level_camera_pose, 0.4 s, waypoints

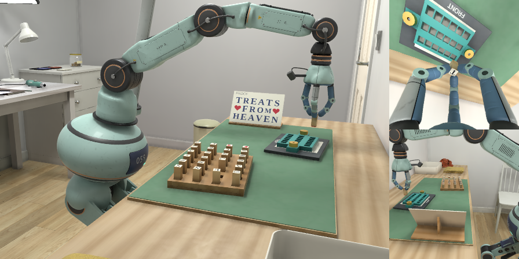R 388 227 1165, 0 100 1, 44 0 90, 17, tips 0 -17 146, 14 8 146, -15 8 146. Base. Camera 345, 1 24 97, 100 -3 0
R597557541500600501544500590017t500500500i500500500m500500500 B500500500

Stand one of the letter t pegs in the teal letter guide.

R597558541500600500544500590002t500501500i497499499m503499499
